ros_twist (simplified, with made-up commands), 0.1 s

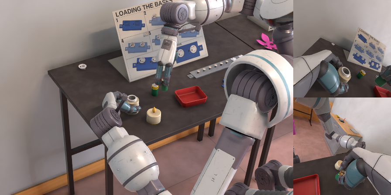R 507 207 130, 1 0 -100, -50 86 0, 15, tips 21 42 152, 30 77 154, 6 78 154. L 558 334 36, 0 -87 -49, -100 0 1, 47, tips 22 -25 153, 30 -92 155, 6 -94 155. Camera -585 1274 1214, 59 -53 -61, -64 -76 4

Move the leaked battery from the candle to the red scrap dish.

right_twist: {linear: {x: -0.089, y: -0.205, z: -0.059}, angular: {x: 0.00, y: 0.00, z: 0.00}}
right_gripper: {position: 0.001}
right_thumb: {thumb_x: 0.000, thumb_y: 0.000, thumb_z: 0.000}
right_index: {index_x: 0.000, index_y: 0.000, index_z: 0.000}
right_middle: {middle_x: 0.000, middle_y: 0.000, middle_z: 0.000}
left_twist: {linear: {x: 0.001, y: -0.001, z: 0.000}, angular: {x: 0.00, y: 0.00, z: 0.00}}
left_gripper: {position: 0.032}
left_thumb: {thumb_x: 0.000, thumb_y: 0.000, thumb_z: 0.000}
left_index: {index_x: 0.000, index_y: 0.000, index_z: 0.000}
left_middle: {middle_x: 0.000, middle_y: 0.000, middle_z: 0.000}
